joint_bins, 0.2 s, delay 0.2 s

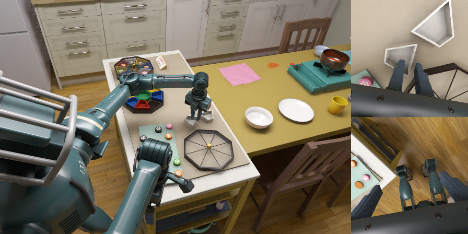R joints 125 11 -87 92 -55 98 -97, 352 21 254, 0 0 -100, 0 -100 0, 110. L joints 88 81 -80 77 88 -99 67, 413 573 69, 0 0 -100, 94 -33 0, 20. Torso joints 257. Base. Camera 438 -337 937, -10 71 -70, 98 18 5

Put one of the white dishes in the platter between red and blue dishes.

128 128 128 128 128 128 128 255 124 127 127 127 128 134 129 46 128 128 128 128
